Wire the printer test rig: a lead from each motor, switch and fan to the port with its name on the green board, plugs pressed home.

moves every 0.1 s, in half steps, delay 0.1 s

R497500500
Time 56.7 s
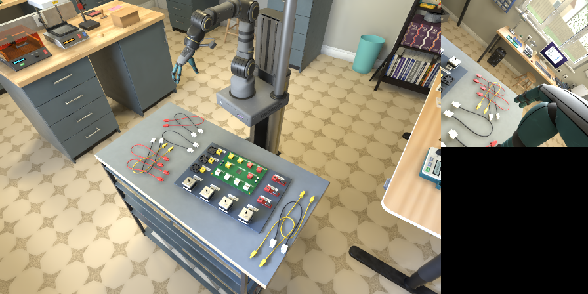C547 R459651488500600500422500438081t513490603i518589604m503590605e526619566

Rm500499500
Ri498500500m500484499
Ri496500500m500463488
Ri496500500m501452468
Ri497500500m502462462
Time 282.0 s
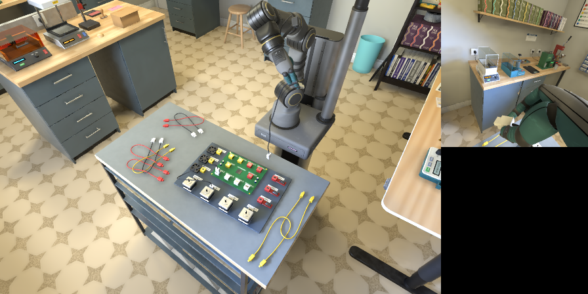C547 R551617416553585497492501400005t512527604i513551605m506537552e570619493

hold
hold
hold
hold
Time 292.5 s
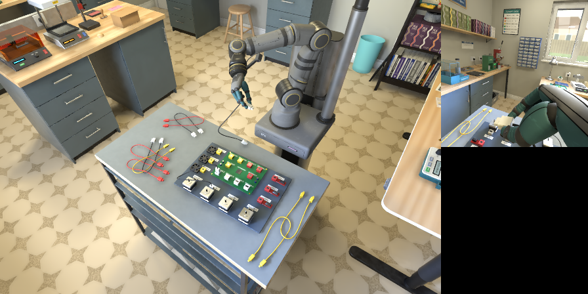C547 R517652435544573448440481422005t512527604i513552605m506537552e586621499

R493574428
R494566423
R494554433
R496538447
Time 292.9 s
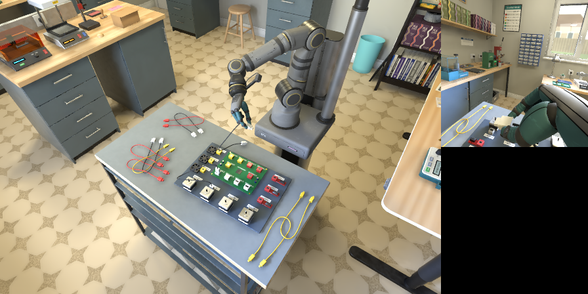C547 R516667421544573448440481422005t512527604i513552605m506537552e577619497

R496520470500502500500t504519493
hold
hold
hold
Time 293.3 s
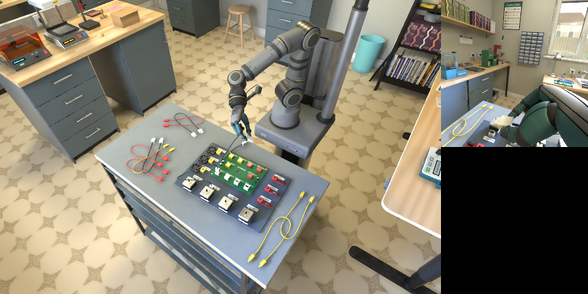C547 R516670416544573448439482423005t512527604i513552605m506537552e575619496

hold
hold
R499502498504496505500
R499506496508492509500
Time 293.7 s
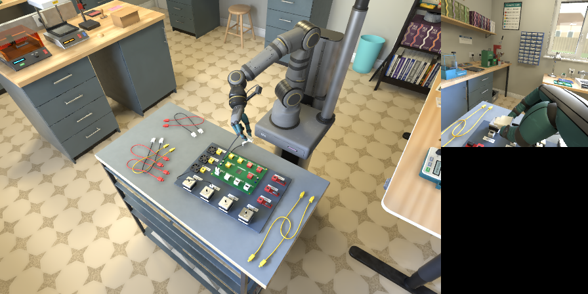C547 R516670416544573448439481423005t513527604i513551605m506537552e575619496

R500510490515486519500
R500512487519482523500
R500514484521478529500
R500516484522476531500
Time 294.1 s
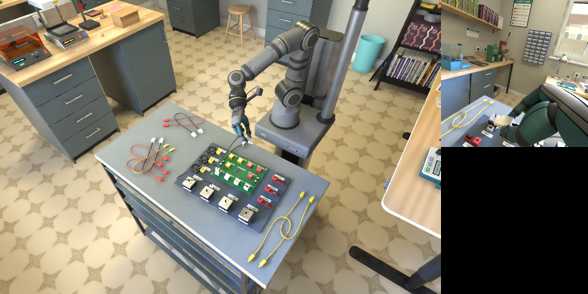C547 R516672415539582459448482416005t513527604i513551605m506537552e573619496

R500518484519474533500
R500518484519474533500
R501518486516474536500
R501518486515474534500
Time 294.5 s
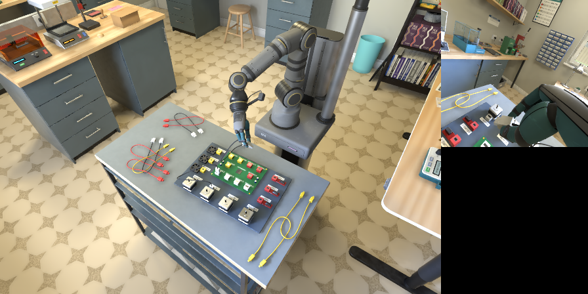C547 R516676413526593475466484407005t513527604i513551605m506537552e571618494

R501520486512474534500
R503520485512472534500
R503520485511472535500
R503520487508472535500
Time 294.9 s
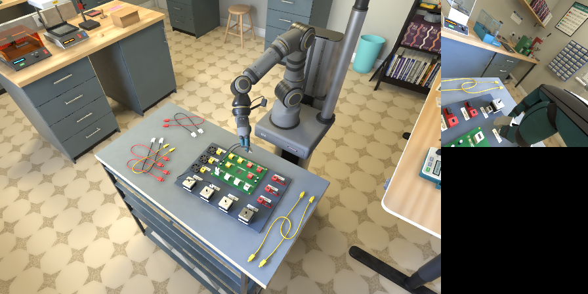C547 R516679411511598484483486403005t513527604i513551605m506537552e570618494

R503522487505470535500
R503522487504468533500
R501522486501468533500
R501524486500468531500
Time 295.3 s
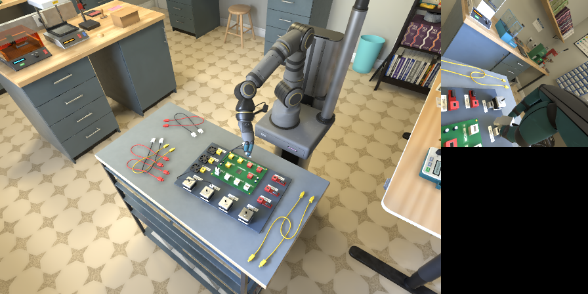C547 R516684408490599488506489401005t513527604i513551605m506537552e568618493

R503526487498466530500
R501526489497464528500
R500526487496464527500
R500526487496462527500
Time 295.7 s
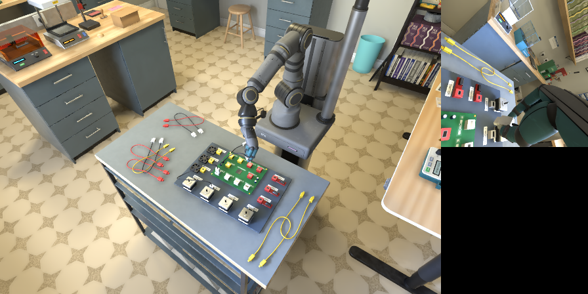C547 R516688406477596484526491404005t513527604i513551605m506537552e567619492

R500526487495462525500
R500526487493460523500
R498526488492460519500
R498528488492460519500
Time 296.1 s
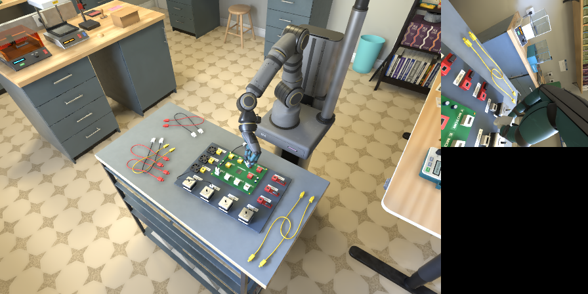C547 R516692403467591475549494413005t513527604i513551605m506537552e563619491

R497528487491458518500
R497528487491458518500
R497530487491458515500
R498532488492460512500e449514488
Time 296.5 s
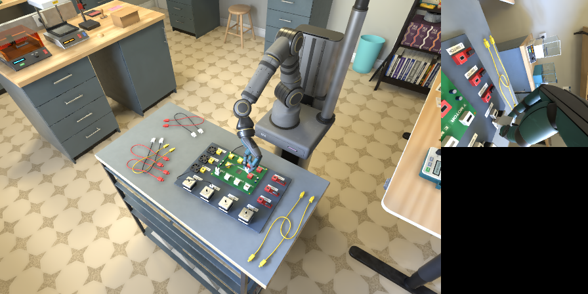C547 R516697401465585461570496429005t513527604i513551605m506537552e557620488

R498542491492468509500
R498550494495478507500
R497548497
R499540498
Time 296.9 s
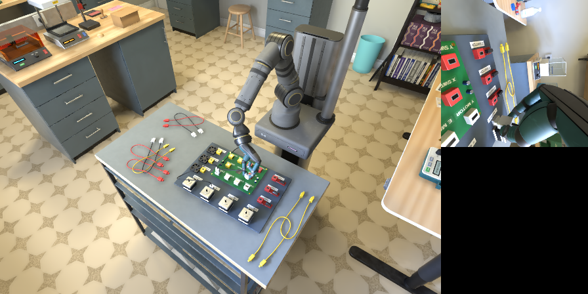C547 R516704399469581450584498445005t513527604i513551605m506537552e548623485

R500524500500498500500
hold
hold
hold
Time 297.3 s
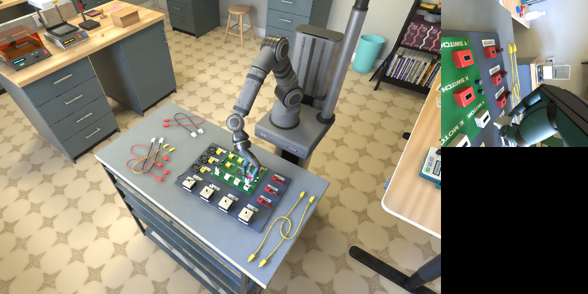C547 R516709398470581450585499447005t513527604i513551605m506537552e545624484

hold
hold
hold
hold
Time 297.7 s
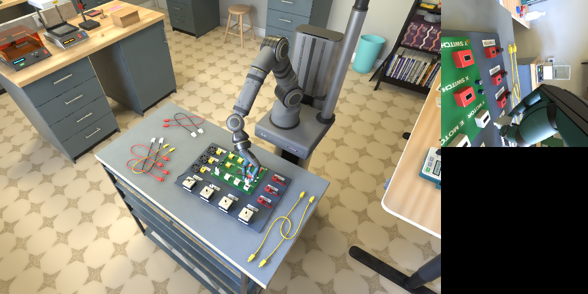C547 R516709398470581450585499447005t513527604i513551605m506537552e545624484

hold
hold
hold
R498504501499504498500
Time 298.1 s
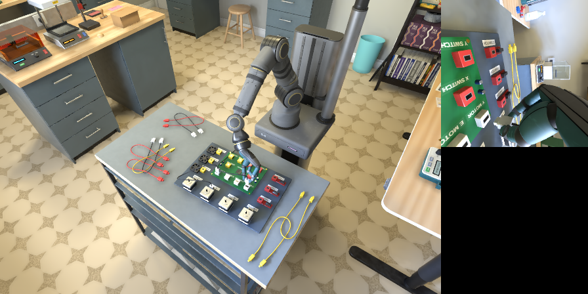C547 R516709398470581450585499447005t513527604i513551605m506537552e545624484

R497508500496506498500
R497514500495510497500
R497518500493510495500
R498518501t501519493i503480491
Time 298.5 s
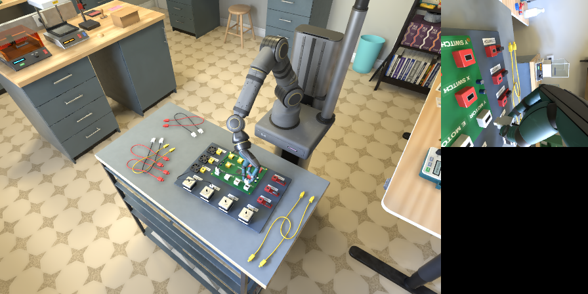C547 R516711398469580449583497444005t513527604i513551605m506537552e544624484

R498516501497504497500
R500512500
R500508500t506519493
R500506500t510517494i491484492
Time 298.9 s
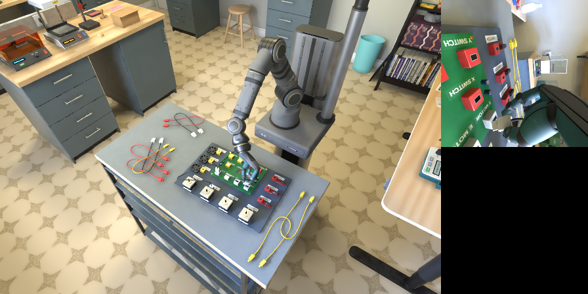C547 R515714398469580449581494442000t507529603i525546604m506537552e542625484

Rt513516494i492483491
Rt514516494i492481491
Rt516518493i497480490
Rt512521492i501482492
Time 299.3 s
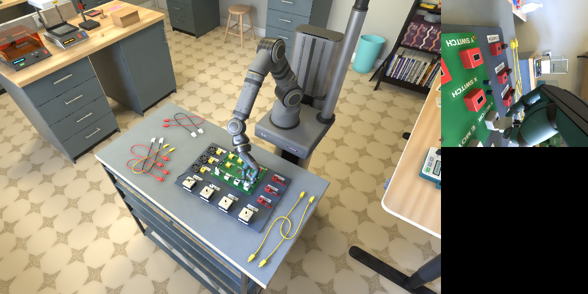C547 R516714398469580449581494442005t509526604i516550605m506537552e542626484

hold
Rt506521492i502483493
hold
hold
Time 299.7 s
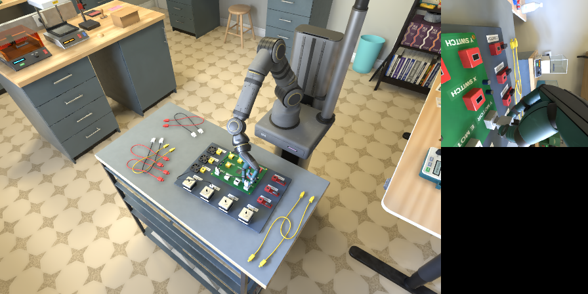C547 R515714398468580449581494442005t515526604i515550605m506537552e542625484

R500500500
R500496500
R500494500
R500492500
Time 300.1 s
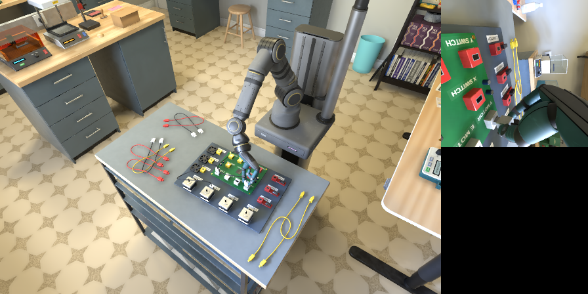C547 R515714399469580449581494442005t518526604i514551605m506537552e542625484

R500494497t500520492
R502498496502500499500
R502500496t497519493i503482492
R500502497
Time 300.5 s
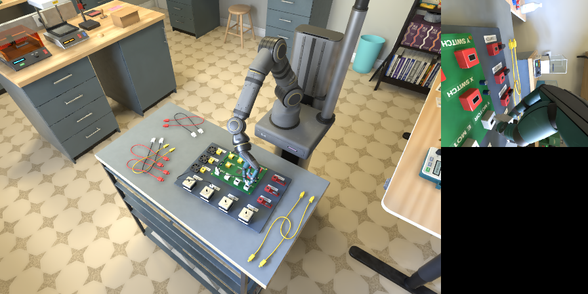C547 R516713398469580449581494442005t520527604i514551605m506537552e543625484

R500504500
R500506500i498478490
R500508500
R499508498t505519493
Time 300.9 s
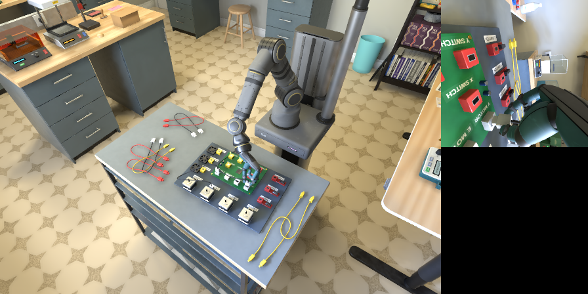C547 R516714398469580449581494442004t513528604i520551606m506537552e542625484

Rt506519493i502480492
R500504500
hold
hold
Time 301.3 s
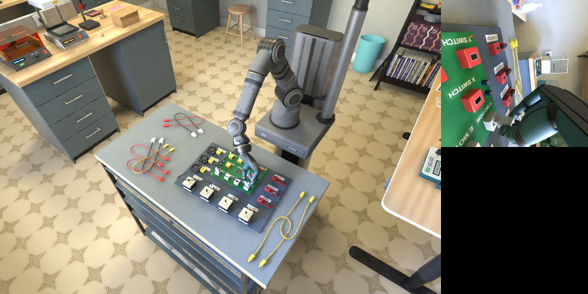C547 R516714398469580449581494441005t515526604i513551605m506537552e542626484

hold
R500500500
R500496500
R499494498t503520493i503481492
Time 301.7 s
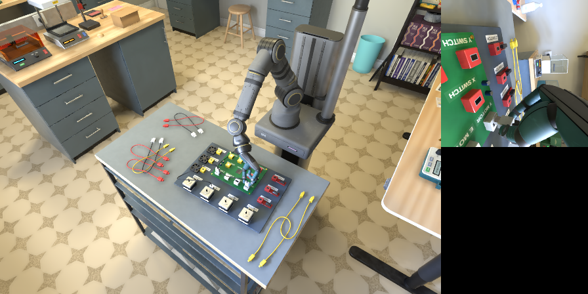C547 R516714398469580449581494442005t515526604i513551605m506537552e542626484

R499492498
R496494498498500501500
R495498497496500501500
Rt499519493
